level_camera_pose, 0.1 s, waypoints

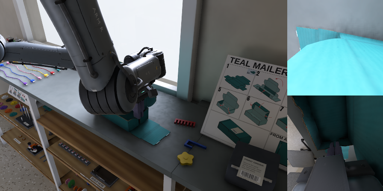R -29 509 705, 0 100 0, 67 0 74, 6. L -186 543 846, 0 100 0, 74 0 -67, 27. Base. Camera 565, -1 52 86, 100 2 0
R493627426500600500567500574006 L454636462500600500574500433027 B500500500

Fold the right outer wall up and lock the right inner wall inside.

R493628426500600500567500574008
